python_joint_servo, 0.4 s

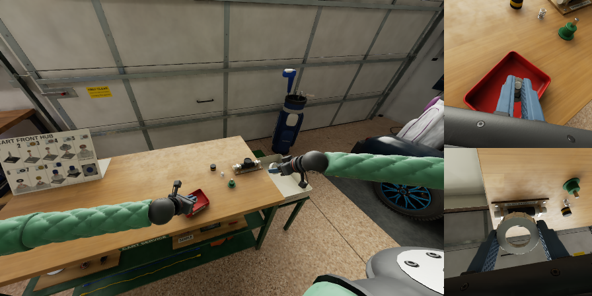R joints 46 91 -70 135 -137 36 -134, 584 -411 156, 64 25 -73, -34 94 3, 55. L joints 62 47 -98 134 13 -57 -113, 573 15 71, 57 -48 -66, -64 -77 0, 11. Torso joints 728. Head -14 38. Camera 142 -23 699, 76 -19 -62, -24 -97 0
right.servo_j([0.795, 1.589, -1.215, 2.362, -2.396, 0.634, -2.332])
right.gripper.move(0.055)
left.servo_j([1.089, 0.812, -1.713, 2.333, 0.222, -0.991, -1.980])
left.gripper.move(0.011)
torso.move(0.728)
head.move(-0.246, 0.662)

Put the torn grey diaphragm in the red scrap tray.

right.servo_j([0.795, 1.589, -1.215, 2.364, -2.398, 0.636, -2.330])
right.gripper.move(0.044)
left.servo_j([1.064, 0.808, -1.721, 2.310, 0.192, -0.975, -1.977])
left.gripper.move(0.008)
head.move(-0.247, 0.662)
